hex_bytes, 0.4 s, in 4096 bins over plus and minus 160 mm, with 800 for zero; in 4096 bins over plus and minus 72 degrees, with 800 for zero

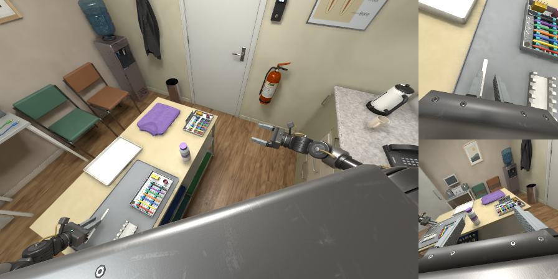R 252 584 441, -87 16 48, 50 14 86, 110. L -582 826 56, 21 79 58, 94 0 -35, 25. Base. Camera 882, 0 83 56, 100 0 0

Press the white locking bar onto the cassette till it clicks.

80080080080080080000071E7967D38007F97F8C6F800800800
